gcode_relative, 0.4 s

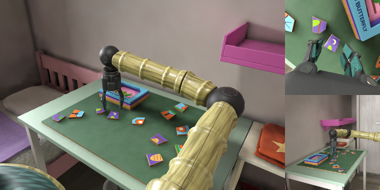R 772 -130 79, 2 -1 -100, 10 -100 1, 61. Camera -114 -228 619, 87 -4 -49, -3 -100 2

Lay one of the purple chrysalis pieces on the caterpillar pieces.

G91 G1 X-9.5 Y1.3 Z-13.9 A0.4 B0.3 C-2.0 S60.9
